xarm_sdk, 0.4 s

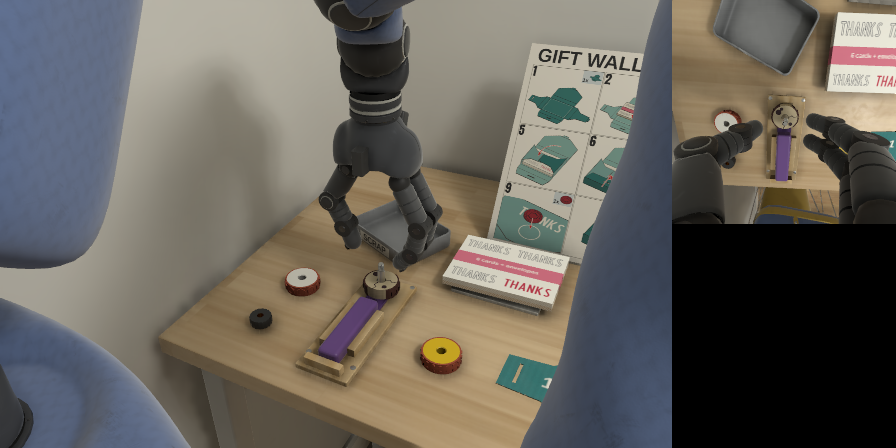R 563 202 91, 0 0 -100, 20 -98 0, 55, tips 0 -39 176, 15 38 178, -15 38 178. Camera 33 -228 553, 61 58 -53, 66 -75 -6
arm.set_servo_cartesian([562.9, 202.4, 91.2, 179.9, 0.0, 11.7])
arm.set_gripper_position(306)
arm.move_thumb(0.0, -39.4, 176.1)
arm.move_index(15.2, 38.0, 177.9)
arm.move_middle(-15.2, 37.8, 178.2)

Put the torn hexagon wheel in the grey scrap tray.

arm.set_servo_cartesian([563.5, 203.1, 47.3, 179.9, 0.0, 11.7])
arm.set_gripper_position(308)
arm.move_thumb(0.0, -38.8, 176.2)
arm.move_index(15.2, 37.4, 177.8)
arm.move_middle(-15.2, 38.0, 178.1)
